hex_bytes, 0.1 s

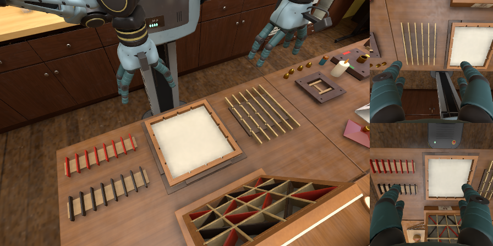R -106 332 341, 0 100 0, 90 0 43, 112, tips 19 -66 131, 19 66 131, -19 66 131, -19 -66 131. L 248 302 441, 0 100 0, -91 0 -42, 110, tips 19 63 131, 19 -63 131, -19 -63 131, -19 64 131. Base. Camera 622, -1 83 56, 100 1 0

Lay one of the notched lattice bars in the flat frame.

7F579282F7F67CF72900080080080080080080080080080080080080080980586F8008008003248007E58058008148048008148048007EC805800800800
